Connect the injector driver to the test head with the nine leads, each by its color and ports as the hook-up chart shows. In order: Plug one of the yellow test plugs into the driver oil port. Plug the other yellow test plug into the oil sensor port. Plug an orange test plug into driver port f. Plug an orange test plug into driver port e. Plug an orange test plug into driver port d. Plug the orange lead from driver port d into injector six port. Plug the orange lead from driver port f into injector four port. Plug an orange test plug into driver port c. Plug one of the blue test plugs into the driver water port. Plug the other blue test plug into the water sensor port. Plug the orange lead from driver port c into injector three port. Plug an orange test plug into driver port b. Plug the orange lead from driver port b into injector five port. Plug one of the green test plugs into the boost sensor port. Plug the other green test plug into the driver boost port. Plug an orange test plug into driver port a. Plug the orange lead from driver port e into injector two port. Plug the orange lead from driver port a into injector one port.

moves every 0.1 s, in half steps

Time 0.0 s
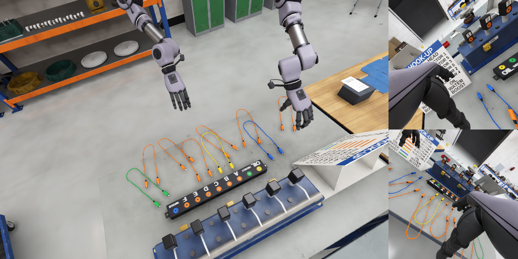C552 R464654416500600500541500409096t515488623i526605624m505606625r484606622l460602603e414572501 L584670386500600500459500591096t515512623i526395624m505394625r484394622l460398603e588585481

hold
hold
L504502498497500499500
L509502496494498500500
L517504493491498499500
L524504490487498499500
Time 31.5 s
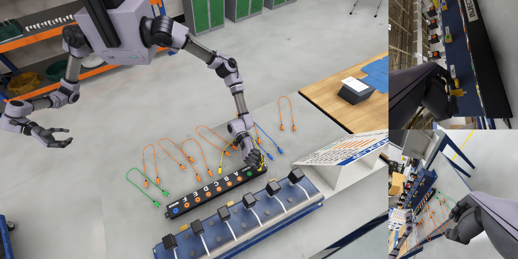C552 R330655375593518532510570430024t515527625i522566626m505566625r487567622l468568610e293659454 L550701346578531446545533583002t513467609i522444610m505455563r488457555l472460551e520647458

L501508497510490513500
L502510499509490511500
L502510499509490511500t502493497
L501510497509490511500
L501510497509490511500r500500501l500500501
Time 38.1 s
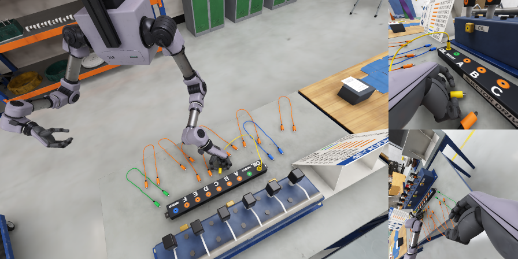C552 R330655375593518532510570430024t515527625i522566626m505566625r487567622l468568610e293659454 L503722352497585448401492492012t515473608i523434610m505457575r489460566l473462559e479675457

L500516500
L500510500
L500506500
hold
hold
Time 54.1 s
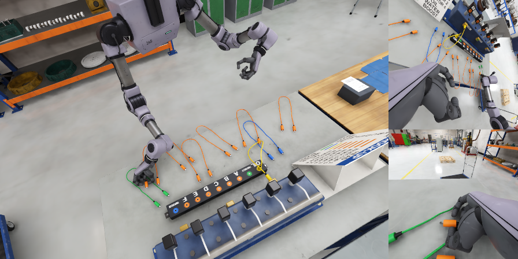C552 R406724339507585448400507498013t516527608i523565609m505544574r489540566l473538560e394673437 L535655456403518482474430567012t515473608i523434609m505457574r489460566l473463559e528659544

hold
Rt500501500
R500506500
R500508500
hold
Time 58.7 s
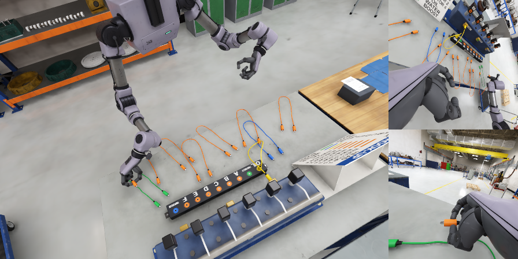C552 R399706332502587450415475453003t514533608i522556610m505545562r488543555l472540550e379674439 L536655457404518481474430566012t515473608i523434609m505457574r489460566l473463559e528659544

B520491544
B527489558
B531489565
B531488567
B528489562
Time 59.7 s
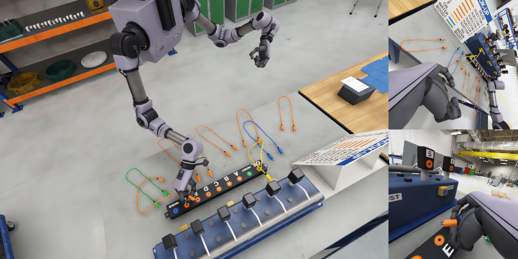C552 R466706313518587453434475429003t513533608i522556610m505545562r488543555l472540550e414674408 L557655474414519452454430555012t515473608i523434609m505457574r489460566l473463559e522659555

hold
hold
hold
hold
hold
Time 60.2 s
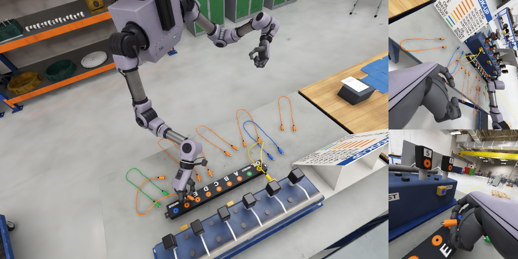C552 R465706313518587453434475429003t513533608i522556610m505545562r488543555l472540550e413674408 L556655474414518452454430555012t515473608i523434609m505457574r489460566l473463559e522659555

hold
hold
hold
R500492500497486510500
R499484498495470524500
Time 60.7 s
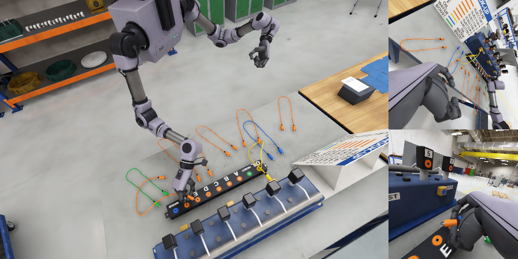C552 R466705313517587453437473427003t513533608i522556610m505545562r488543555l472540550e412674409 L557655474414519452454430555012t515473608i523434609m505457574r489460566l473463559e522659555

R497474499491454536500
R497468499488444544500t502508497i499493496
R498468501485442549500t502509496i499491495
R499468503483442554500t502510496i499490494
R499470503481444553500t503512495i499489493
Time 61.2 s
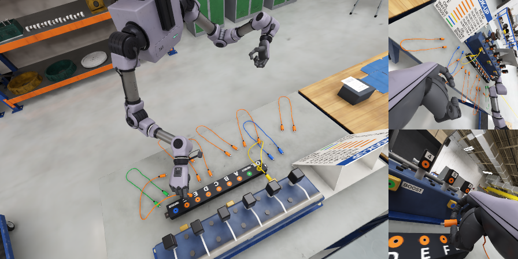C552 R465697313504586449494449414002t512533608i522555609m505545562r488543555l472540550e399673409 L557655474414518452454430555012t515473608i523434609m505457574r489460566l473463559e522659555

R499470503479446554500t504513495i499488493
R499472503475450555500t504514494i499488492
R500474504473452556500
R498478505473454556500t504513494i499488493
R494482502470454560500
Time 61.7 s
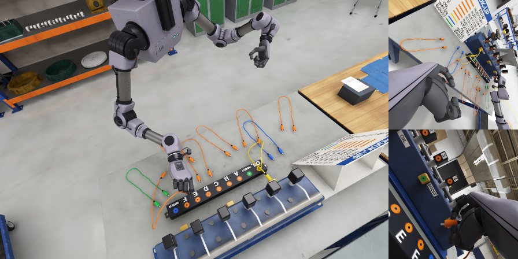C552 R464689313491569429559446440002t512534608i522555609m505545562r488543555l472540550e386668406 L557655474414519452454430555012t515473608i523434609m505457574r489460566l473463559e522659555

R495494498469456558500
R496508491468460554500
R494536481473472541500t504512495i499489493
R491562473484484524500
R493562477495494509500
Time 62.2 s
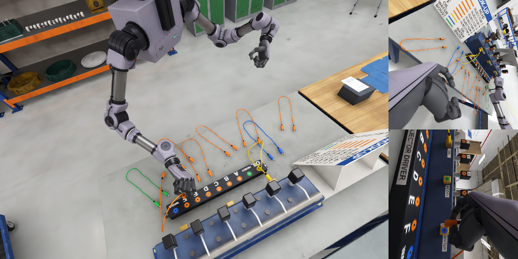C552 R463694309490545411591467473002t512533608i522555609m505545562r488543555l472540550e379664401 L556655474414518452454430555012t515473608i523434609m505457574r489460566l473463559e522659555

R495548483503498501500
R498526490t504511495i499490494
R498514494503500497500t504509496i499491495
Rt504506498i500494497
Rt503505498i499495497
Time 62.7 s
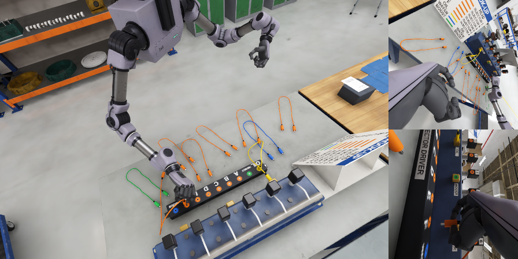C552 R462701307491546412591468474002t512533608i522555610m505545562r488543555l472540550e381664400 L557655474414518452454430555012t515473608i523434609m505457574r489460566l473463559e522659555

hold
hold
hold
R502508499503500497500
R502518499509500494500
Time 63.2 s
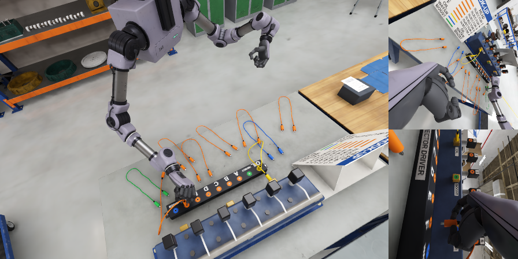C552 R462702307491547412591467473003t513532609i522555610m505545562r488543555l472540550e381664400 L557655474414518452454430555012t515473608i523434609m505457574r489460566l473463559e522659555

R502522499510500492500
R502520499510500492500
R500518500506500493500
R500514500500500496500t502508497i499493496m500500501r500500501
R499514503498500490500t502511496i499491495l500500501
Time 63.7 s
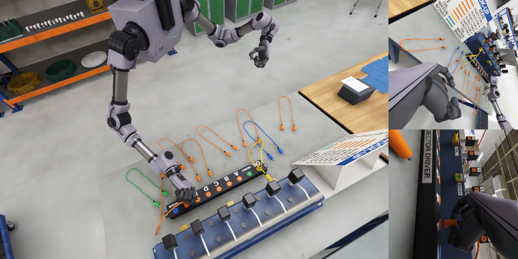C552 R462707307494552415588462471003t512533608i522555610m505545563r488543556l472540550e383664400 L557655474414519452454430555012t515473608i523434609m505457574r489460566l473463559e522659555

R497514503498500484500i499490494
R495516504497500482500t504511495i499489494
R495518504497500482500t506514494i499487492
R495522504496500480500t507515493i499485491
R495524504498500479500t508517492i499483490
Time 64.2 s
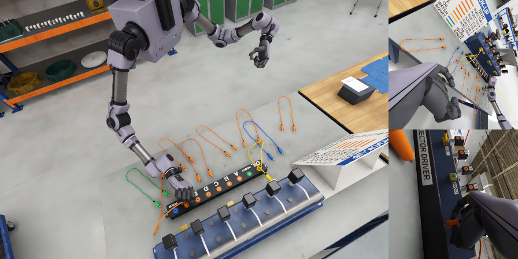C552 R462709307502549413581448473000t510535607i522555609m505545563r488543556l472540551e383664399 L557655474414518452454430555012t515473608i523434609m505457574r489460566l473463559e522659555

R493524505498500486500t508518491i498482488
R496522506t509520489i498480486m500500499l500500499
R496520506
R494518507503500501500r500500499
hold
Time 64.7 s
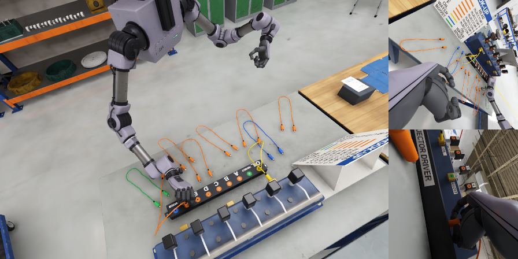C552 R462711307506548412577442473000t507537606i522556609m505545562r488543556l472540550e383664399 L557655473414518452454430555012t515473608i523434609m505457574r489460566l473463559e522659555

hold
hold
R499506503504500520500t510518490i498479486
R502498499508500540500t509515492i499482488m500500502r500500502l500500501
R504494498508500536500t506505497i499494495m500499506r500499505l500499504
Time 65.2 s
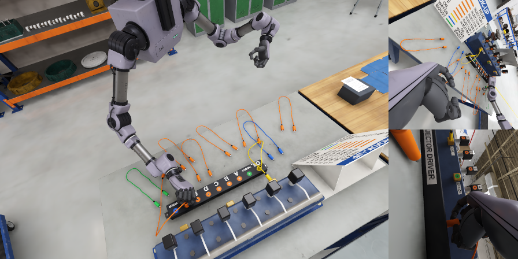C552 R462711307498552414585456471000t509536607i522556610m505545563r488543556l472540551e383664399 L557655474414518452454430555012t515473608i523434609m505457574r489460566l473463559e522659555

R502494499503500518500t504495501i501505499m500497509r500499507l500499506
R500496500t504494501i501508500m500498508r500500507l500499506
Rt505494502i501509501m500500506r500499505l500499505
Rt506495501r500498504l500499503
Rt503498500i500501500m500501502l500499502
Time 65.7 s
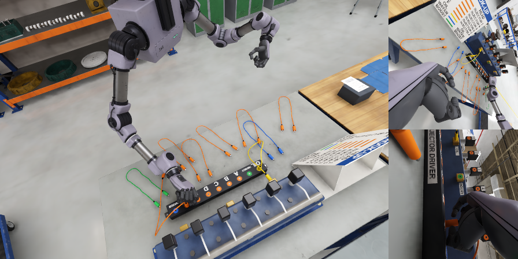C552 R462710307495552415587460471011t516529609i523565610m505543573r489540565l473538559e383665400 L557655474414519452454430555012t515473608i523434609m505457574r489460566l473463559e522659555

hold
R501494502t499499500i500501500
R503480514
R506460526
R506426526499500503500
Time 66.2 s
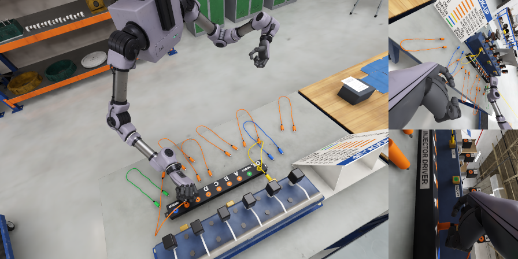C552 R463704310495552415587460471013t515527609i523566610m505544574r489540566l473538559e381665401 L557655474414518452454430555012t515473608i523434609m505457574r489460566l473463559e522659555

R502402521501502497500
R492420518514518475500
R486448523524532453500
R483476526529540445500
R479490523529544443500
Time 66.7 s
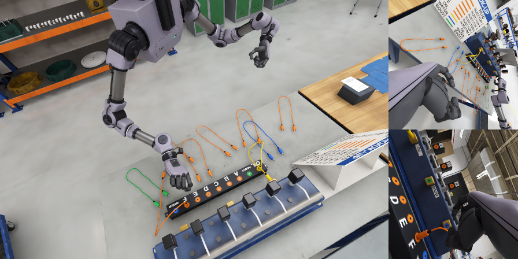C552 R460689317497568427562444445013t515527609i523566610m505544574r489540566l473538559e376663404 L557655474414518452454430555012t515473608i523434609m505457574r489460566l473463559e522659555

R477500522528546441500
R475506523526546442500
R474514526525550440500
R474520526524550443500
R474524526522550443500
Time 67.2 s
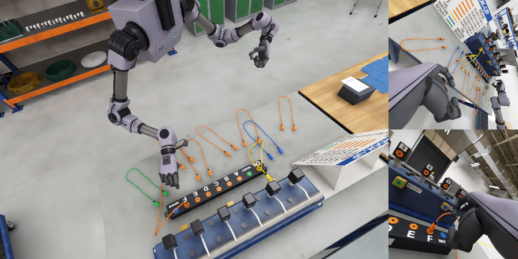C552 R454692324511583445499444417013t515527609i523566610m505544574r489540566l473538559e378668412 L557655474414519452454430555012t515473608i523434609m505457574r489460566l473463559e522659555

R472526526523552445500
R471530529522554448500
R472530531520558449500
R470532534519560451500
R470534534521560455500
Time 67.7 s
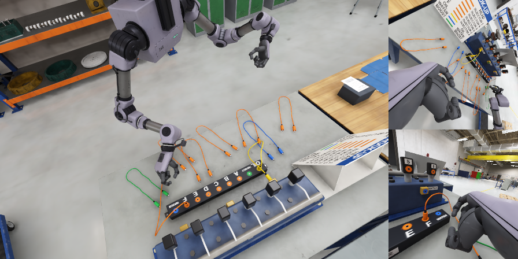C552 R447701333525584452437477426013t515527609i523566610m505544574r489540566l473538559e383672420 L557655474414519452454430555012t515473608i523434609m505457574r489460566l473463559e522659555

R471536535519562458500
R473534535517562461500
R477530533513554469500
R482524525509542479500
R490512513504522490500
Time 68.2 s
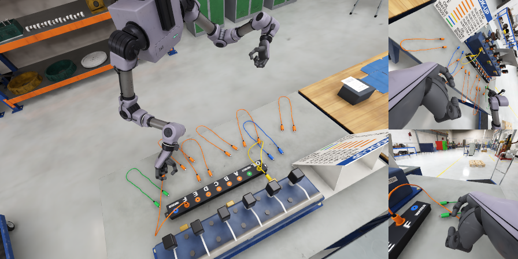C552 R441708341527582450408506461013t515527609i523566610m505544574r489540566l473538559e387674424 L557655474414518452454430555012t515473608i523434609m505457574r489460566l473463559e522659555

hold
R499500498
R499500498501500502500
hold
R500500500
